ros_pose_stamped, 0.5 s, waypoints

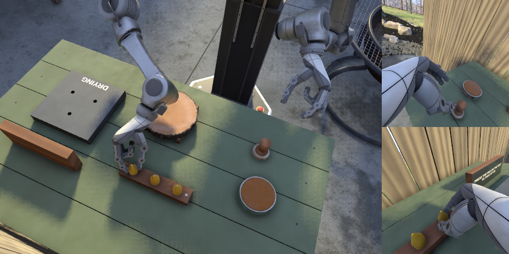R 754 -95 48, 58 43 -70, 60 -80 0, 8, tips 16 34 133, 17 69 135, 7 47 74, -11 44 65. L 445 263 174, 66 -28 -70, -38 -92 0, 52, tips 13 -17 134, 26 -85 136, 7 -85 135, -11 -43 71. Base. Camera 999 162 791, -50 -18 -85, -41 91 4
right_pose: {position: {x: 0.7538, y: -0.0949, z: 0.0482}, orientation: {x: -0.873, y: -0.291, z: -0.371, w: 0.122}}
right_gripper: {position: 0.0076}
right_thumb: {thumb_x: 0.0159, thumb_y: 0.0340, thumb_z: 0.1332}
right_index: {index_x: 0.0175, index_y: 0.0685, index_z: 0.1350}
right_middle: {middle_x: 0.0068, middle_y: 0.0470, middle_z: 0.0739}
right_ring: {ring_x: -0.0106, ring_y: 0.0438, ring_z: 0.0655}
left_pose: {position: {x: 0.4455, y: 0.2634, z: 0.1741}, orientation: {x: 0.904, y: -0.179, z: 0.381, w: 0.077}}
left_gripper: {position: 0.0516}
left_thumb: {thumb_x: 0.0131, thumb_y: -0.0170, thumb_z: 0.1341}
left_index: {index_x: 0.0257, index_y: -0.0847, index_z: 0.1356}
left_middle: {middle_x: 0.0069, middle_y: -0.0848, middle_z: 0.1352}
left_ring: {ring_x: -0.0108, ring_y: -0.0431, ring_z: 0.0712}
base: {forward: 0.0000, left: 0.0000, turn_left: 0.000}

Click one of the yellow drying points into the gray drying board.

right_pose: {position: {x: 0.7491, y: -0.1095, z: 0.0825}, orientation: {x: -0.872, y: -0.295, z: -0.371, w: 0.124}}
right_gripper: {position: 0.0000}
right_thumb: {thumb_x: 0.0207, thumb_y: 0.0740, thumb_z: 0.1134}
right_index: {index_x: 0.0245, index_y: 0.0272, index_z: 0.1128}
right_middle: {middle_x: 0.0068, middle_y: 0.0481, middle_z: 0.0680}
right_ring: {ring_x: -0.0107, ring_y: 0.0456, ring_z: 0.0605}
left_pose: {position: {x: 0.4459, y: 0.2641, z: 0.1741}, orientation: {x: 0.904, y: -0.179, z: 0.381, w: 0.077}}
left_thumb: {thumb_x: 0.0128, thumb_y: -0.0164, thumb_z: 0.1343}
left_index: {index_x: 0.0261, index_y: -0.0847, index_z: 0.1349}
left_middle: {middle_x: 0.0064, middle_y: -0.0846, middle_z: 0.1351}
left_ring: {ring_x: -0.0109, ring_y: -0.0431, ring_z: 0.0714}
base: {forward: 0.0007, left: -0.0003, turn_left: 0.000}
